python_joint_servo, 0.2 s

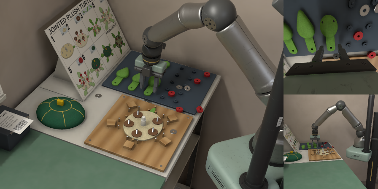R joints -52 38 -29 102 24 46 57, 494 262 25, 1 0 -100, -72 -70 0, 44. Torso joints 453. Base. Camera -821 904 1104, 72 -34 -61, -38 -92 6
arm.servo_j([-0.905, 0.661, -0.508, 1.776, 0.417, 0.809, 0.993])
arm.gripper.move(0.044)
torso.move(0.453)
base.move(0.000, 0.000, 0.000)

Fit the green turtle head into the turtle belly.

arm.servo_j([-0.907, 0.692, -0.511, 1.782, 0.451, 0.781, 0.967])
torso.move(0.454)
